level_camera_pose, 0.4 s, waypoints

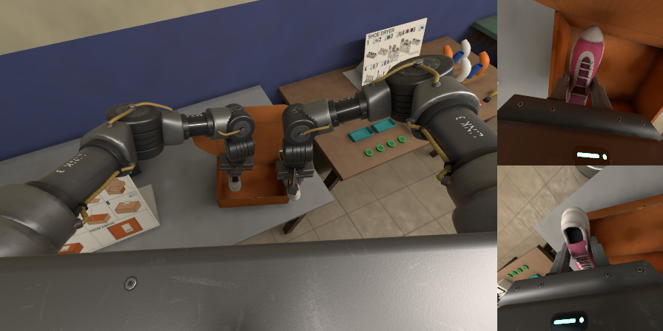R 154 676 310, 12 99 1, -99 12 -5, 37. L -55 706 366, -13 98 13, 99 12 6, 39. Base. Camera 843, 0 87 49, 100 0 0
R538669328512599501401512495037 L486677342487598513599512506039 B500500500

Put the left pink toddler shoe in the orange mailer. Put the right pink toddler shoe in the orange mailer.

R538669328512599501401513495028 L486695342487598513599513507028
